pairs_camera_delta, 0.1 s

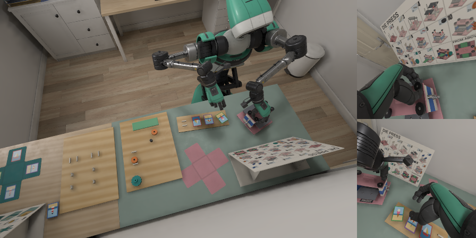R 230 -89 931, 34 33 88, 25 87 -42, 31, tips 15 24 124, 24 70 126, 6 69 125, -10 41 65, -21 39 59. L 449 -1 982, 4 43 90, -73 -61 32, 16, tips 15 -32 123, 23 -63 124, 5 -63 124, -10 -40 63, -21 -39 57. Base. Camera 1021, -4 -43 -90

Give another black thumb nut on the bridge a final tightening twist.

R: position x=+1 y=+0 z=+0 grip=-1 thumb thumb_x=+0 thumb_y=+0 thumb_z=+0 index index_x=+0 index_y=+0 index_z=+0 middle middle_x=+0 middle_y=+0 middle_z=+0 ring ring_x=+0 ring_y=+0 ring_z=+0 little little_x=-1 little_y=+0 little_z=+0 | L: position x=+2 y=+1 z=-1 rotation rx=+0.6 ry=+7.4 rz=+15.5 grip=-16 thumb thumb_x=+5 thumb_y=-39 thumb_z=-20 index index_x=-3 index_y=+19 index_z=-8 middle middle_x=+0 middle_y=+18 middle_z=-9 ring ring_x=+0 ring_y=+0 ring_z=-2 little little_x=+1 little_y=+0 little_z=-2 | base forward=+0 left=+0 turn_left=+0.0
